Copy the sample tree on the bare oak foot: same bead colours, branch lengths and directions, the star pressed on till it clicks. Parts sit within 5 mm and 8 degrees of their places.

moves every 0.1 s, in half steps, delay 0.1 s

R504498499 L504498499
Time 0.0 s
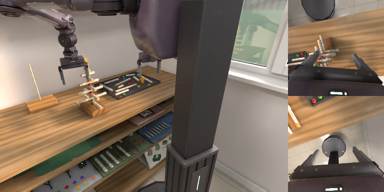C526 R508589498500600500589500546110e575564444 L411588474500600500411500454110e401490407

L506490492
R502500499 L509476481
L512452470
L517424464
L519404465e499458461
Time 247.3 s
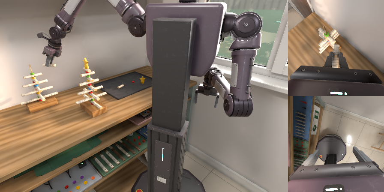C526 R598643503500600500590500456110e597590413 L355579521451587507515500599019e444468500

hold
hold
hold
hold
L496494495500508500500
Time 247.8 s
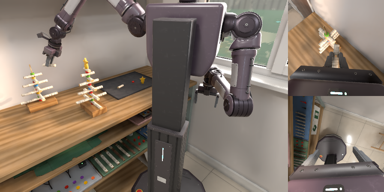C526 R598642503500600500590500456110e597590413 L354579520451587507515500599019e444468500

L488490489500516500500
L480486483500524500500
L476484480500530500500
L473484479502534499500
L471484479502534499500
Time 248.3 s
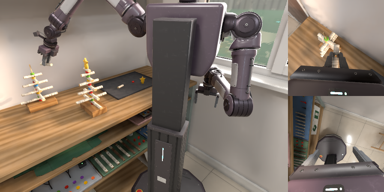C526 R598642503500600500590500456110e597590413 L350577517453587517535501594019e442469495

L472486481500534500500
L472486483500536500500
L474484482501534502500
L479484483501532502500
L484486488500526500500
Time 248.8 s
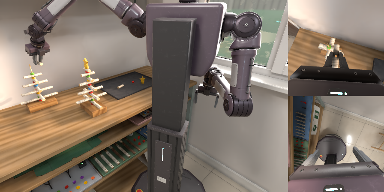C526 R598642503500600500590500456110e597590413 L342573513461587530561500579019e437474490

L489488491500518500500
L492490494500510500500
L495492495500506500500
L499494496
hold
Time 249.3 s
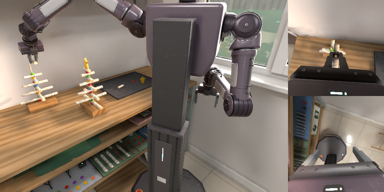C526 R598642503500600500590500456110e597590413 L339571511466587536573500568019e434478485

hold
hold
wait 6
L480498504
L460498507
L461504509502500499500
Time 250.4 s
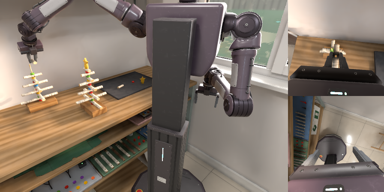C526 R598642503500600500590500456110e597590413 L336570511466587536573500568019e432482485

L471508506
L486508502
L499508498
L504510499
L504518499e494514493
